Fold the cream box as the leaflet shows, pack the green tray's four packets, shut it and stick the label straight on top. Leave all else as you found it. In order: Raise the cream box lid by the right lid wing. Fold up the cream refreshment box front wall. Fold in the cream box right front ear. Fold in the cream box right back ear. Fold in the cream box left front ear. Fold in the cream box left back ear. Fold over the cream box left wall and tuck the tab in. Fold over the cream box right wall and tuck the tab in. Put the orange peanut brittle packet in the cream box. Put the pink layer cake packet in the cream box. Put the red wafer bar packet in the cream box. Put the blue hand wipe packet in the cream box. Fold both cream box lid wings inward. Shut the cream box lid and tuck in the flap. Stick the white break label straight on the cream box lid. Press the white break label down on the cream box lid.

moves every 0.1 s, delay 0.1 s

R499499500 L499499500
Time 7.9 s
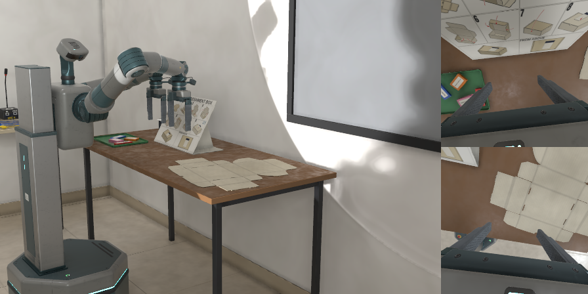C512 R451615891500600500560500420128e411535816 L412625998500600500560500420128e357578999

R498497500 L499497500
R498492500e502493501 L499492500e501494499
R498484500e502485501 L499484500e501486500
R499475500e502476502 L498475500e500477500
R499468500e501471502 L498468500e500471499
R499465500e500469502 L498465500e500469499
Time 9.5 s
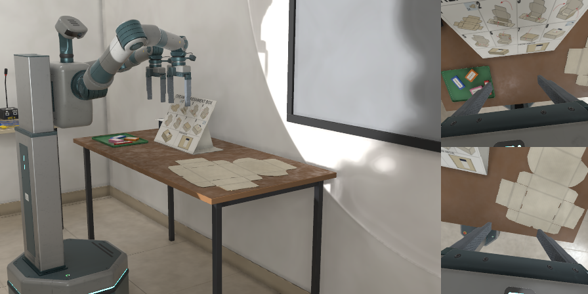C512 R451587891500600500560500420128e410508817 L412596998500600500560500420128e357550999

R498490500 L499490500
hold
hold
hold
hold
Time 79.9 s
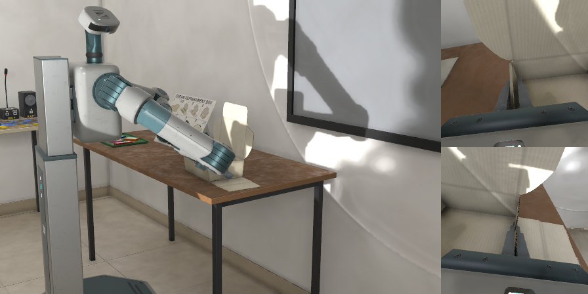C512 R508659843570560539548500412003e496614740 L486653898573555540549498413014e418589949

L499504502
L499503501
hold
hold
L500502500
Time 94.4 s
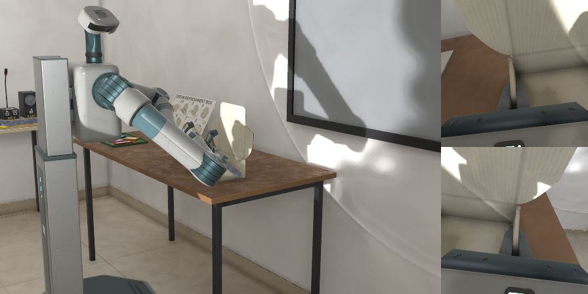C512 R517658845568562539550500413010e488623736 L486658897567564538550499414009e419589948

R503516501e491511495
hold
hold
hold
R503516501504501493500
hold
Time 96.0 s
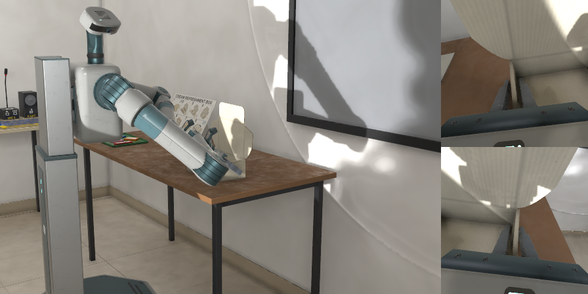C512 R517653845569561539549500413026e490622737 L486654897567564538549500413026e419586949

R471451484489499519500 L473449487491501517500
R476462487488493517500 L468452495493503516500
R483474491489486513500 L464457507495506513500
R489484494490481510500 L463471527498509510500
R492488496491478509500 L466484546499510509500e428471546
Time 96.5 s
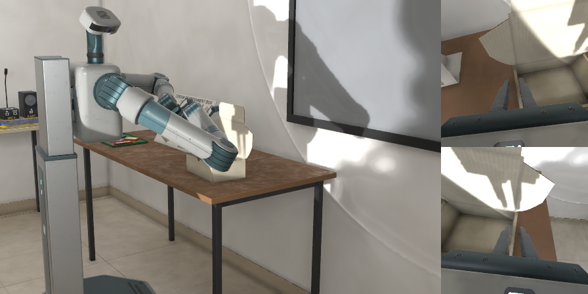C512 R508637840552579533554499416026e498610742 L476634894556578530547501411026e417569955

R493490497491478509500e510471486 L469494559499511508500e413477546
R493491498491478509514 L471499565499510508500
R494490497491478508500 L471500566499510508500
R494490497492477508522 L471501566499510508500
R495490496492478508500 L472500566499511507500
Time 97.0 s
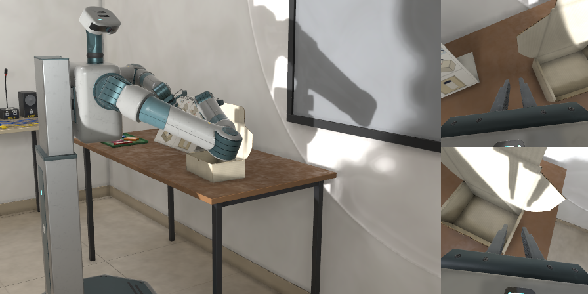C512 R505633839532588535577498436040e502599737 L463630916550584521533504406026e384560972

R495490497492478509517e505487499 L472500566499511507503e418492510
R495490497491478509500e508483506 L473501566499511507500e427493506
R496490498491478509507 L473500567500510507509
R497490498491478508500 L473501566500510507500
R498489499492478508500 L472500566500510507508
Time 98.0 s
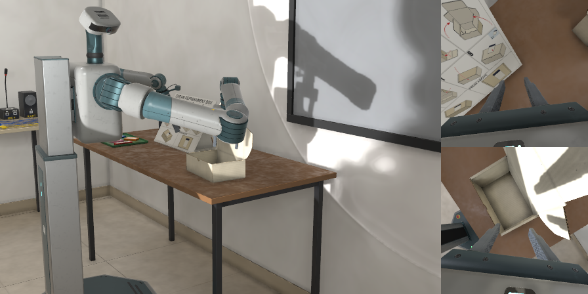C512 R503625838492598520599510491080e508586743 L442632970535594506503506400054e334558974

R499499498500499500500 L472500565500510507508
L472499565500511508500
L472500565500511508500
L473501566500511508500
L473501566500510508500
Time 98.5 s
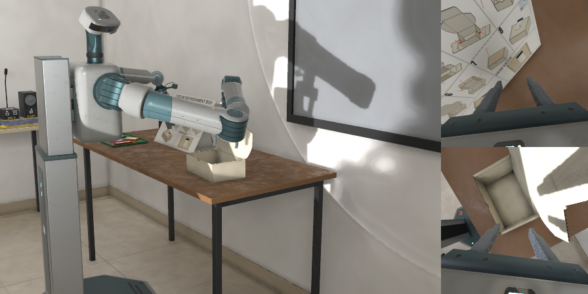C512 R503625837491598519599511493080e508586744 L431632997525597500487504401070e332558974

R500499499 L473500566501510507500e527496504
L473500565501510507503
L473499565501511508500
L474499562501510508500
L481499545501507506500
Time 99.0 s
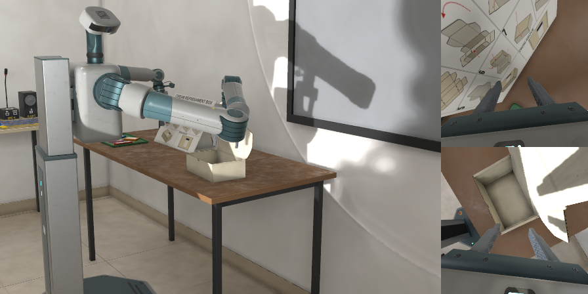C512 R503625838491598519599510493080e508586744 L420633999515599496473500404073e341557975

hold
hold
hold
hold
L500499499
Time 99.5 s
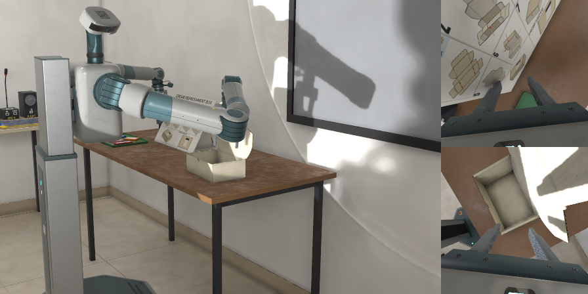C512 R503625838491598519599510493080e508586744 L415633999510599495467499406073e350557976

hold
hold
R500500497 L500498498
hold
hold
hold
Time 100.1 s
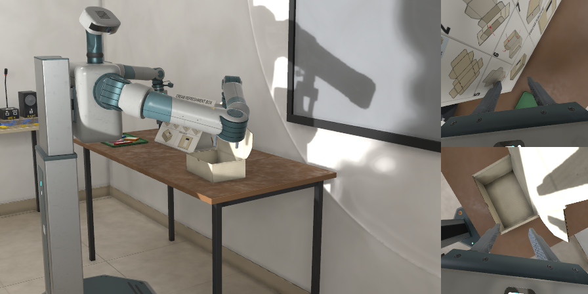C512 R503625837491598519599511493080e508586744 L415633999510599496467499406073e350557976

R499499498 L500498499
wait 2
B498502501
B491510503
B480522507
B470532511
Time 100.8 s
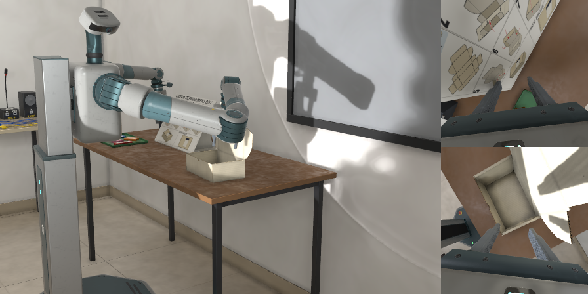C512 R501625839490598519599511494080e506586745 L412633999509599496467500406073e348557977

B464539514
B463541515
B465539514
B471532511
B480522508
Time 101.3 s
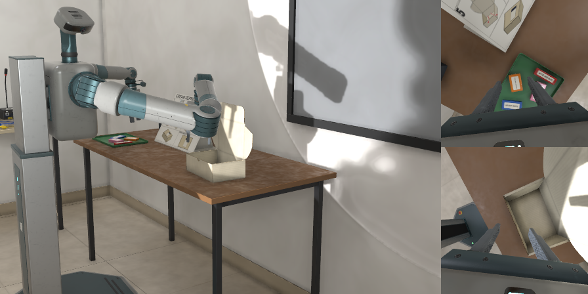C512 R471624856490598518599510499080e485586761 L373633999511599496472499404073e315557985

B491510504
hold
hold
hold
hold
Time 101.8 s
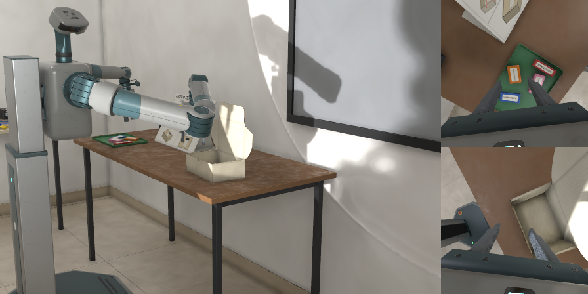C512 R468625858489598518599511500080e478586766 L367633999510599497473500404073e306557988

hold
hold
hold
hold
L503520497500499500493
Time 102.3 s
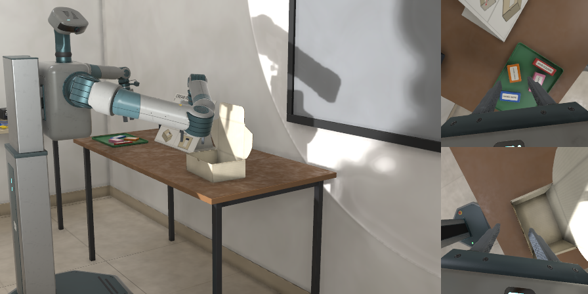C512 R467625859490598518599510500080e478586766 L366633999510599497473499404073e305557988

L505543496501499500500
L506563495
L506566496501499500500
L504554496
L502537497
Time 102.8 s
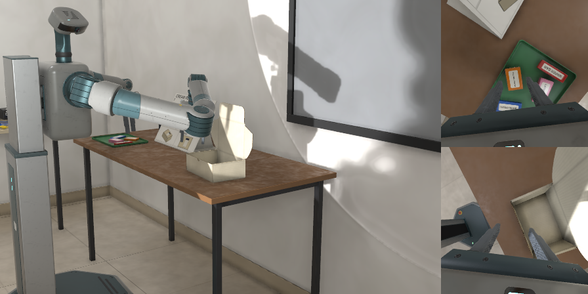C512 R467625859490598518599511500080e478586766 L368652999510599497474500403066e308563988

L500520498
L499509499
R499499499 L500503499e507499500
Le506499500
hold
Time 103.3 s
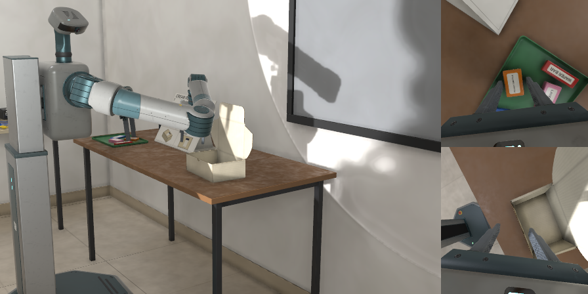C512 R467625859490598518599511500080e478586766 L369660999510599497475500403066e311568988

L500498498500500500470
hold
hold
L499499499
hold
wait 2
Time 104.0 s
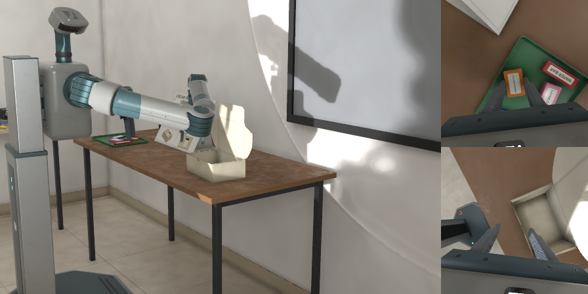C512 R467625859490598518599511500080e478586766 L369660999510599497475500403049e311567988

hold
R510496478 L500475499
R521493457 L500452498
R530491439 L502431496
R532490432 L504426490500499500500
R533490432 L513437477500496500500e489476499
R533490433 L523453463500493500500e489481499
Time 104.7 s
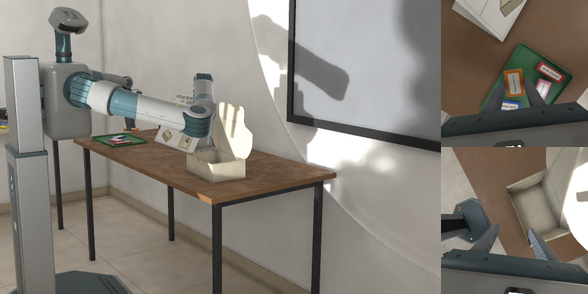C512 R475622844490598519599510500080e476583750 L369643999510599498475501403049e306561988

R533490433 L532472449500492500500e491486499
R533491432 L536485441499491500500e495493499
R533490432 L539492436499491500500e502495500
R533490432 L540496435499491500500e509496501
R533490432 L541497434499491500500e513495501
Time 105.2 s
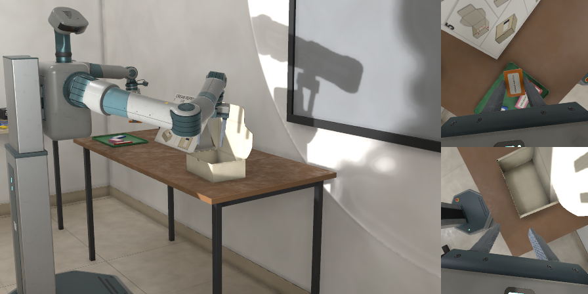C512 R488619817489598519599511500080e468578728 L381631999510599499486501401049e302555987

R531490436 L540498435499491500500e519496502
R522493453 L540497435499491499500e524495502
L540497435499491499500
R504498490 L540498436499491499500
L541498436499491500500
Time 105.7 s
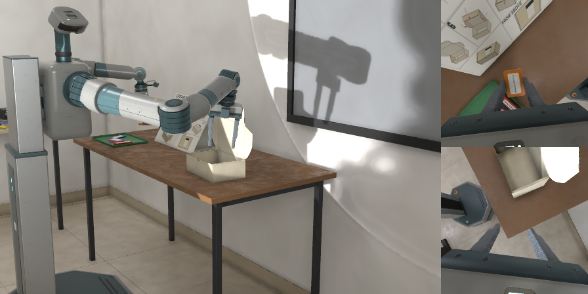C512 R499616795489598519599511500080e461573714 L398630999510599501498501400049e308553988

R500499499 L540498436499491500500e543492499
L540497436499491500500
L540497436500491500500
L539497436500491500500
L540498436500491499500
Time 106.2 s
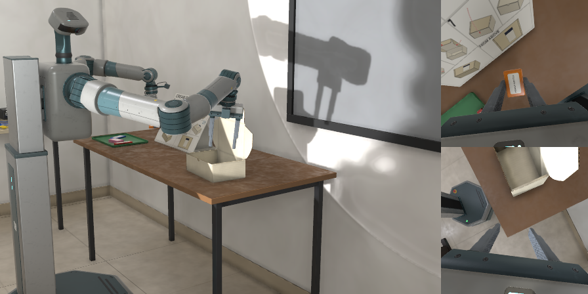C512 R499616794490598518599511500080e461573714 L415629980510599502511501401049e324551987

L540498436499491499500e557495489
L540498436499491499500e558492486
L540498436499491500500
L539498436500490500500
L540497436500490500500
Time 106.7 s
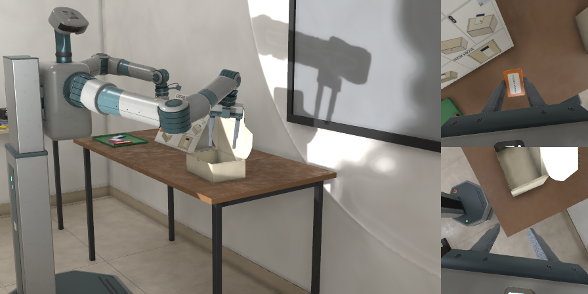C512 R499616794490598518599511500080e461573714 L431629954510599503524501403049e346548983

L540497436500491499500e563497471
L540497437499491499500e561496468
L539498436499491499500e559496465
L539498437499491499500e560498460
L539498437500491499500e558499457
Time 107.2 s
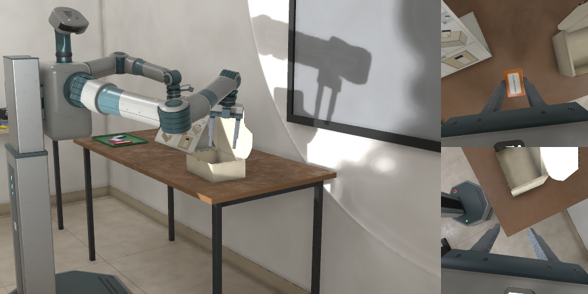C512 R500616794490598518599511500080e461573714 L448628929509599504537500407049e371546971

L540497437500491499500e557501453
L540497437500492499500e554501450
L539497436500494499500e551504448
L539497436500496499500e548503445
L539498437e546506442
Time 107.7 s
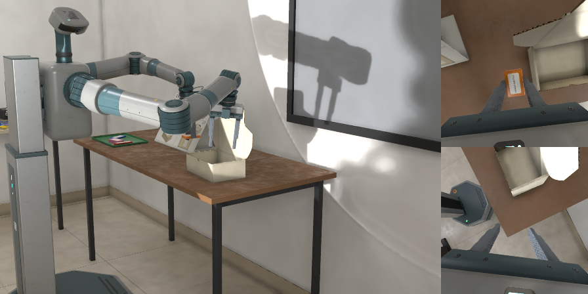C512 R500616794490598518599511500080e461573714 L464628903508599505548501412049e394545953

L539498437e543506439
L540498437e540508436
L540497437e537506432
L540497437
L539499437
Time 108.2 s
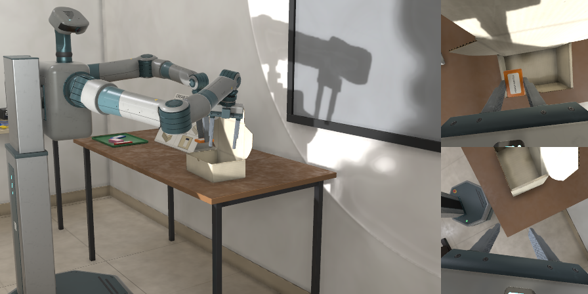C512 R500616794490598518599511500080e461573714 L481627878508600506549501413049e411547928

L538504439
L533521449
L527539462
L518557478e509540456
L511565491
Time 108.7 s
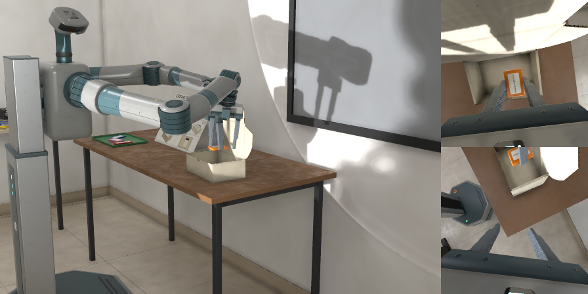C512 R500616794490598519599511500080e461573714 L496632855508600506549501413049e421555900

L504562499
L500552502
L499534502
hold
hold
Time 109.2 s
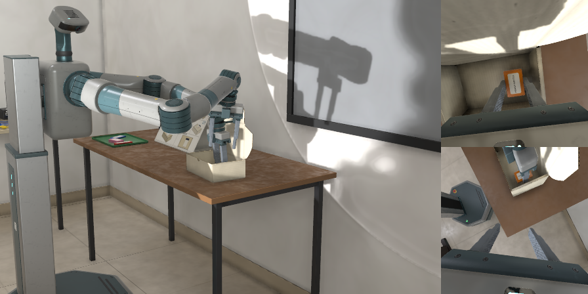C512 R500616794490598518599511500080e461572714 L499655852509599505549500413049e421569892

hold
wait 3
L498499501
R498498502 L497499502
R497498503 L496499503
hold
